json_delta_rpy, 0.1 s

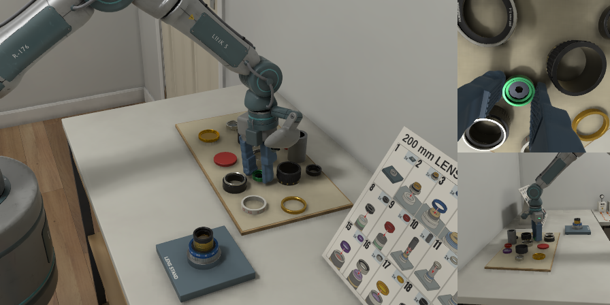R 669 -98 29, 4 -10 -99, 44 -89 11, 36. Base. Camera 172 -1038 757, 33 78 -53, 92 -40 0

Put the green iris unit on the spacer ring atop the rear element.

{"arm": {"position": {"x": -4.5, "y": -3.0, "z": 13.6}, "grip": 0.26}}
